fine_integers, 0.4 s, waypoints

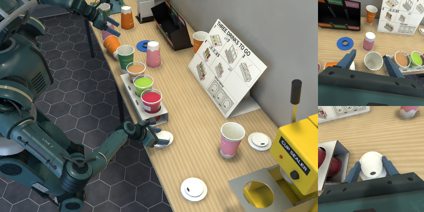R 575 -141 876, 74 26 -62, 33 -94 0, 62. L 436 396 1091, 77 -1 -64, -1 -100 1, 84. Base. Camera 432 -986 1927, 11 70 -71, 99 -15 0
57517,-14123,87643,-26635,-4580,-12862,6242,43564,39622,109123,28313,-24,13374,8386,0,0,0

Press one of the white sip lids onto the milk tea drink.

57529,-14030,91040,-26622,-4567,-12875,5923,43563,39564,109097,28313,-24,13375,8386,-40,-77,7
